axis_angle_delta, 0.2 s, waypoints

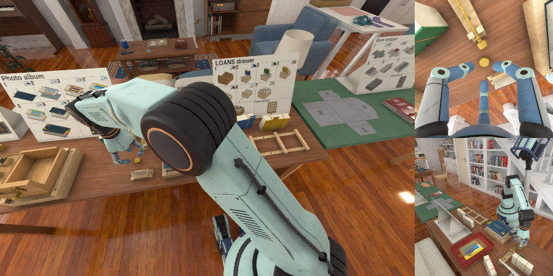R 379 455 904, 0 -1 -100, -87 -49 1, 40, tips 0 -28 146, 24 14 146, -24 15 146. Base. Head -10 55. Camera 49 198 1421, 57 -10 -82, -17 -98 0

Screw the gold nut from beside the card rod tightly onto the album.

position: -0.1 -0.1 -1.5; rotation: 0.87 -0.47 -0.15 0.2; thumb: 0.0 0.0 0.0; index: 0.0 0.0 0.0; middle: 0.0 0.0 0.0
base: 0.0 0.0 0.0
